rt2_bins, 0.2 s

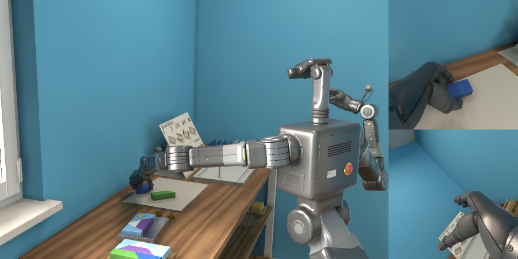R 284 -399 460, 63 77 8, 73 -62 29, 96, tips 15 -12 123, 21 106 124, 4 106 125, -13 107 122, -28 104 102. L 703 298 37, 23 -52 -82, -91 -41 0, 30, tips 15 -16 124, 15 -78 126, 6 -43 74, -10 -40 66, -21 -39 59. Base. Camera -971 1384 736, 76 -62 -21, -63 -78 2

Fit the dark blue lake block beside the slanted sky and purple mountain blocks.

0 128 128 128 128 128 128 0 128 128 128 128 128 128 128 128 128 128 128 128 128 128 128 128 128 127 128 128 128 193 128 125 129 129 132 129 128 128 128 128 128 128 128 128 128 128 128 128
